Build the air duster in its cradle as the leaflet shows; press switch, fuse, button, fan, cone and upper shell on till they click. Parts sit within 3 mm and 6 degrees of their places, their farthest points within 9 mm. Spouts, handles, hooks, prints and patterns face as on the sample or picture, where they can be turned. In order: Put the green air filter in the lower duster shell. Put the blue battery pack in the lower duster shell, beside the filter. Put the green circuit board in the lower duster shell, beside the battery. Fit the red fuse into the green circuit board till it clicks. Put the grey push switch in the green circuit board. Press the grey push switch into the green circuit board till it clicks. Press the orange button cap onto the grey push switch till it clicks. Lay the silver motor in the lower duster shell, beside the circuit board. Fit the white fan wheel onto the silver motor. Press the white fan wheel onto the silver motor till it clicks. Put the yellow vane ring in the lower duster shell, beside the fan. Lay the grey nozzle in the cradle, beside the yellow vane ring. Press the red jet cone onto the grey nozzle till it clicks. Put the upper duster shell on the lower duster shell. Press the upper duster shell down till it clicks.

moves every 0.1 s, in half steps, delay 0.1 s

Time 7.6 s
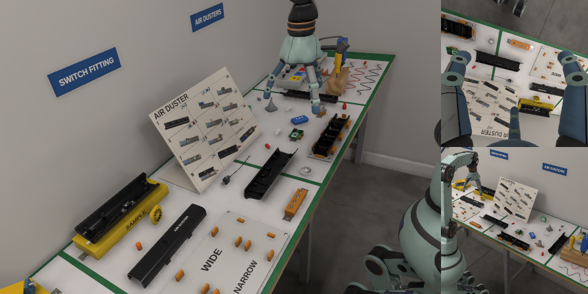C534 R539586433500600500427500432142t500418647i571541647m429541647e622518411

hold
B500499500
B501496500
B502492500
B503487500
B503483500
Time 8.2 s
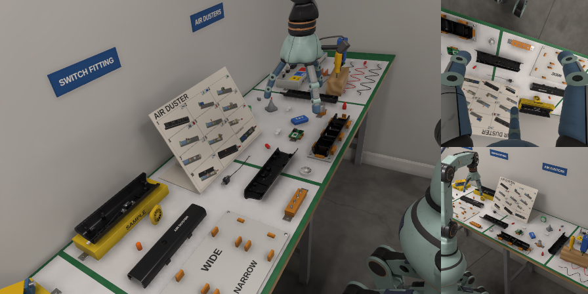C534 R539586434500600500427500432142t500418647i571541647m429541647e623518413

B504480500
B505476500
B505473500
B505470500
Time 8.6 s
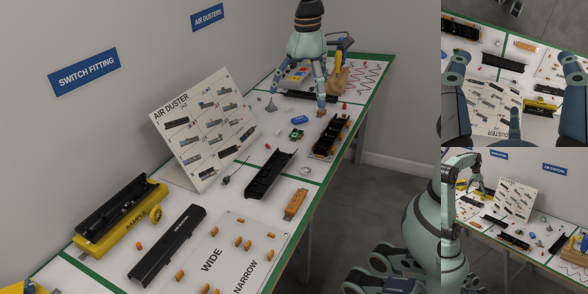C534 R544586441500600500427500432142t500418647i571541647m429541647e628518420

B506468500
B507466500
B508464500
B508463500
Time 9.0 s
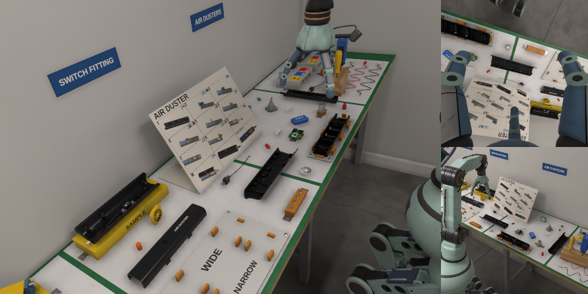C534 R553586452500600500427500432142t500418647i571541647m429541647e637518431

B507462500
B507462500
B507462500
B508462500
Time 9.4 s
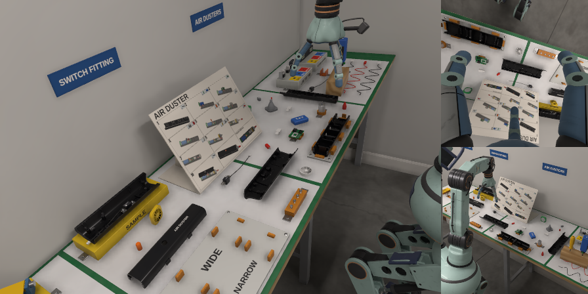C534 R561586464500600500427500432142t500418647i571541647m429541647e646518444

B508463500
B507465500
B506467499
B506469499
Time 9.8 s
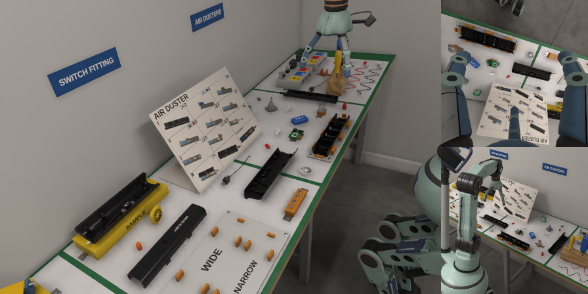C534 R571586478500600500427500432142t500418647i571541647m429541647e656518458

B506472500
B505475501
B504479500
B503482500
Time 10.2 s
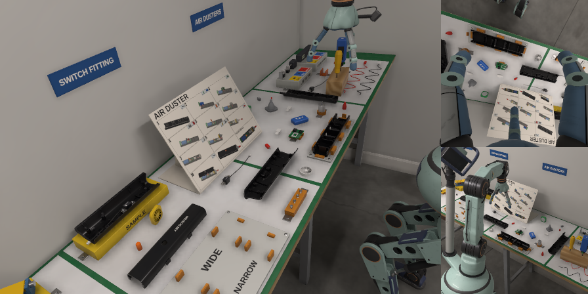C534 R579586490500600500427500432142t500418647i571541647m429541647e663518468

B503486500
B502490500
B501494500
hold
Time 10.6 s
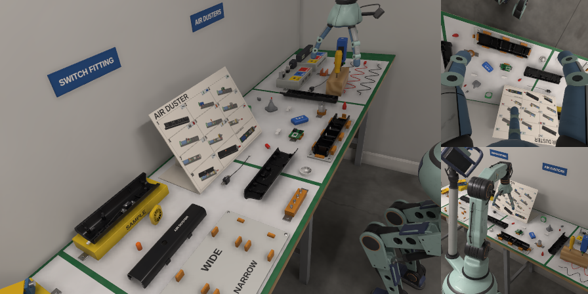C534 R583586495500600500427500432142t500418647i571541647m429541647e667518473

hold
hold
hold
hold
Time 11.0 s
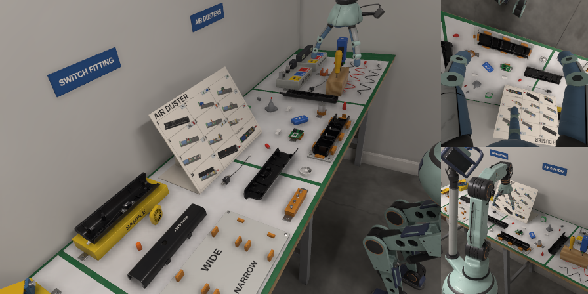C534 R583586495500600500427500432142t500418647i571541647m429541647e667518474

R484512521502512502500t500508500i493496500m507496500
R465528544502524504500t500512500i490494500m510494500
R447540562502534506500t500511500i490494500m510494500
R438548576503540508500t500509499i491495499m509495499
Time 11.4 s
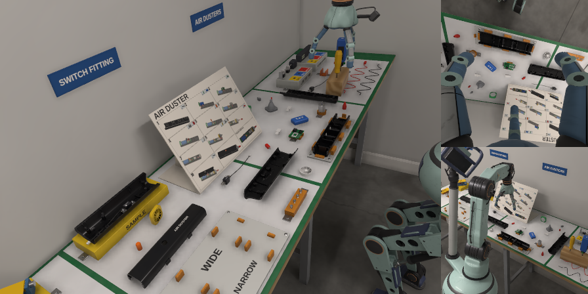C534 R580589500498600501421499439134t500425647i565537647m435537647e663519475

R434552581505542510500t500506500i491495500m509495500
R434552583503544510500t500505500i490495500m510495500
R432552583503546510500t500505500i490494500m510494500
R432552583503546512500t500507500i490494500m510494500
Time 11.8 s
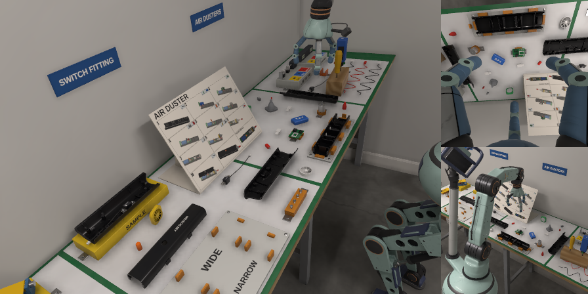C534 R566600517493600504406495466110t500435647i554531647m446531647e648522481

R434552583503544512500t500508500i490494500m510494500
R434552583501544512500t500508500i490494500m510494500
R432552583501544514500t500508500i496498500m504498500
R432552581499544514500t500508500i496498500m504498500
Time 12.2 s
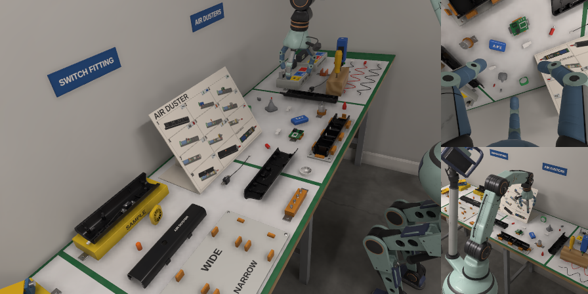C534 R554609533488599507401489494090t500442647i543525647m457525647e633530490

R432554579499544514500t500509500i498499500m502499500
R432556577499542514500t500501500
R435562567499536514500t500510498i484491496m516491496
R438568556499530512500t500504500i499499500m501499500
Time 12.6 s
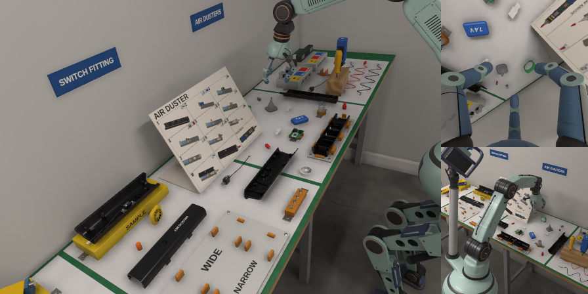C534 R537623553482598511407479530075t500452647i539522647m461522647e620543500

R441574542499526510500t500514498i486492497m514492497
R442580532499520508500t500500501i507504502m493504502
R449582518500512506500i506503501m494503501
R453582509500508504500
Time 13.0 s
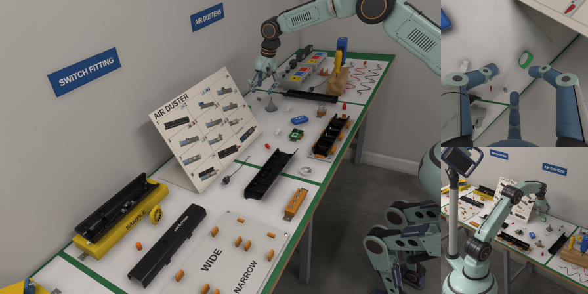C534 R526636562478597513415474547056t500461646i530517645m470517645e609558508

R462570501
R474552496t500499500
R486528497
R496508500
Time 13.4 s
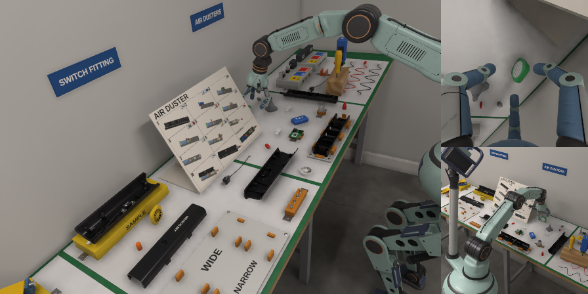C534 R516653564477596514418473551070t500457647i537521647m463521647e602571510

hold
hold
R498504506
R497510510502498500500
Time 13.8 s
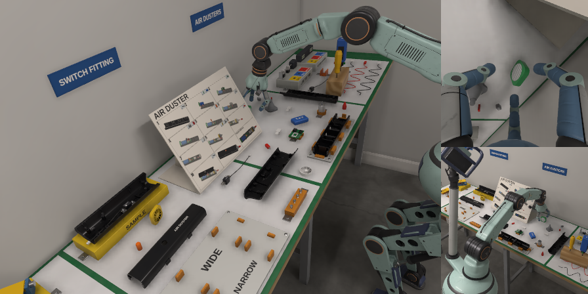C534 R516654564477596514418473551070t500457647i537521647m463521647e601572510

R499520508
R500526502
R500530500
R500530500
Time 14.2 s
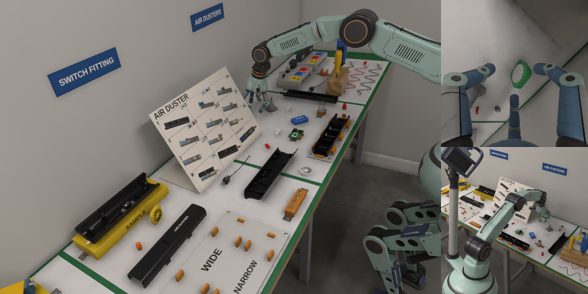C534 R516658565477596515418472550070t500457647i537521647m463521647e600574511

R500524500
R500516498
hold
hold
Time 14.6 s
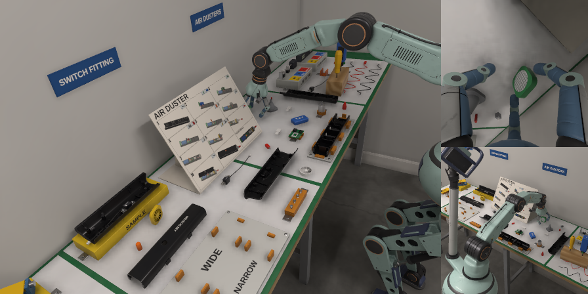C534 R516663565477596515418472550070t500457647i537521647m463521647e600576511

hold
Ri486492500m514492500
hold
Ri487493500m513493500
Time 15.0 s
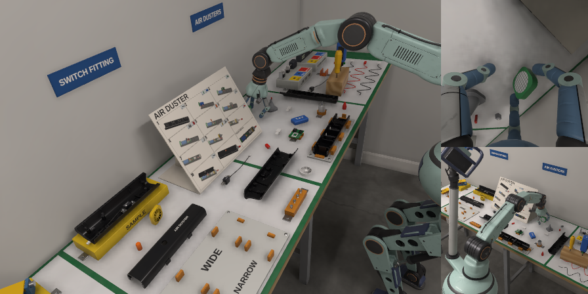C534 R516663565476596515418472550063t500457647i532518647m467518647e600576511

Ri487494499m513494499
Ri484494497m516494497
hold
Rm516496497
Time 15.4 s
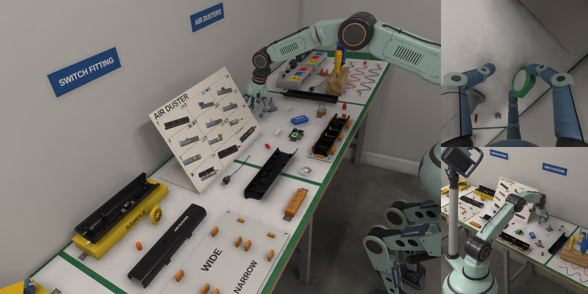C534 R516663565476596515418472550058t500457647i531514649m470514649e600576511

Ri484497497m515497497
hold
hold
R500474500
R500440502
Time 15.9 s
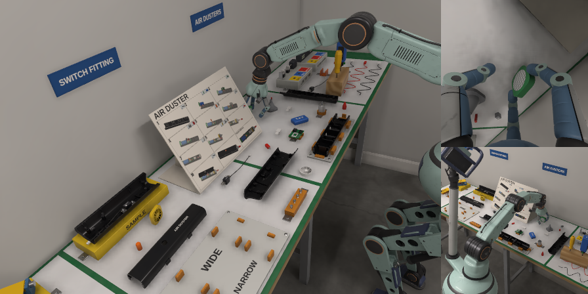C534 R516663565476596515418472550057t500457647i530513649m470513649e600576511

R500404502
R502386500498500500500
R504378494498502500500
R513384487496508500500
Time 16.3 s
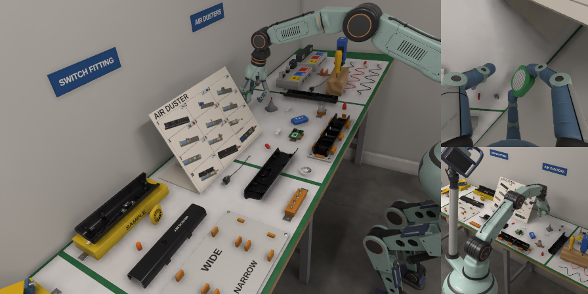C534 R516641565476596514418472550057t500457647i530513649m469513649e602569510

R533396466490520501500
R552416448486534501500
R567446429482544501500
R578472415478550498500
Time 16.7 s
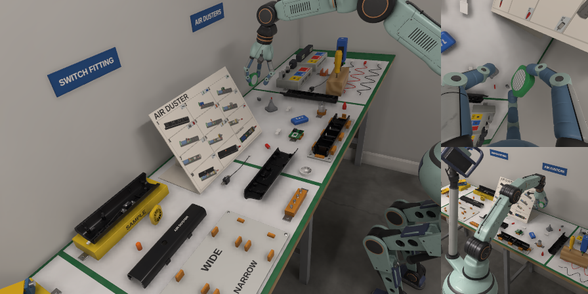C534 R524621556477597511429476566057t500457647i530513649m469513649e610555505

R581490410476552498500
R579498405476556496500
R575502401476556496500
R567502399478556494500
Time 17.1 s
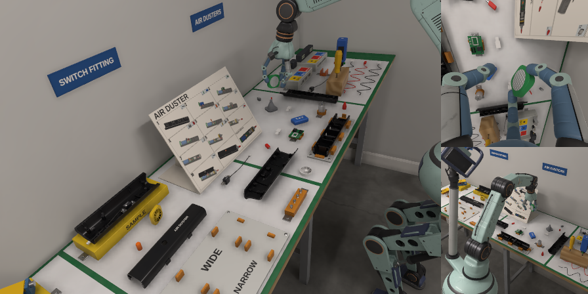C534 R539619539480598505457487589057t500457647i530513649m469513649e625537495

R564502394478556492500
R558502392478554492500
R552500389478554492500
R550502389479556490500
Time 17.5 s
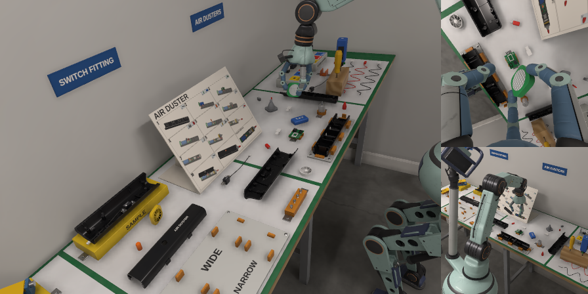C534 R554619513484599496501504600057t500457647i530513649m469513649e637527486

R550512389481556489500
R548526393481552489500
R543552407483546489500
R533580426487536491500
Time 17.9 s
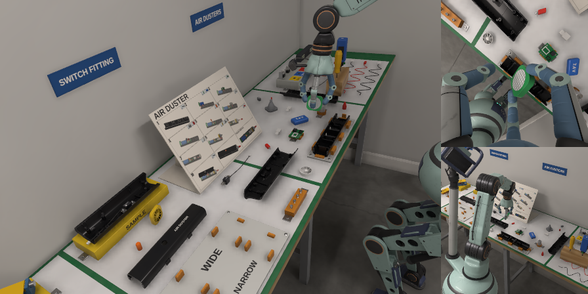C534 R564623490488598488540516590057t500457647i530513649m469513649e647523479

R519602453492522493500
R510610477496510498500
R505602490498504500500
R502578498
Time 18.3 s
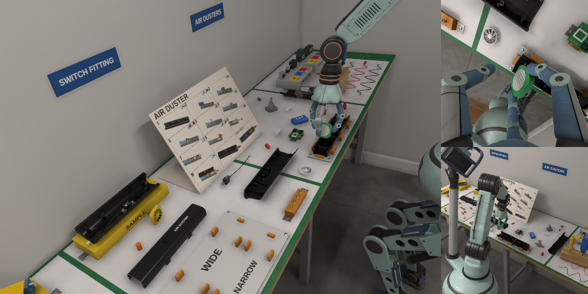C534 R568642481490598485553518583057t500457647i530513649m469513649e640525480

R502542500
R502514500500500500500
hold
hold
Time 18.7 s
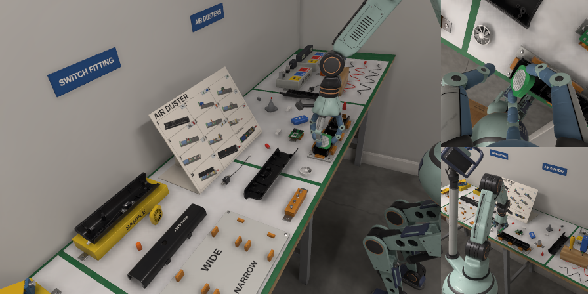C534 R569653481490598485554519582057t500457647i530513649m469513649e633528481

hold
R496504500
R494508500
R494510498498500502500
R496510498
